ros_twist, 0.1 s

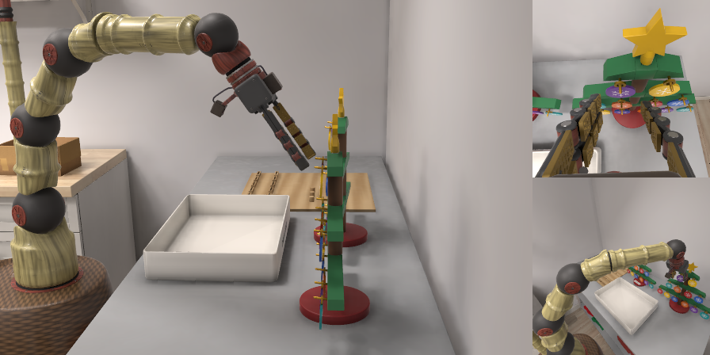R 616 -447 1144, 53 -17 -83, -28 -96 1, 53. Base. Camera 351 -1554 1410, 17 95 -26, 98 -18 -3

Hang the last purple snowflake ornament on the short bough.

twist: {linear: {x: -0.147, y: 0.047, z: 0.083}, angular: {x: 0.00, y: 0.00, z: 0.00}}
gripper: {position: 0.053}
cmd_vel: {linear: {x: 0.000, y: 0.000}, angular: {z: 0.00}}
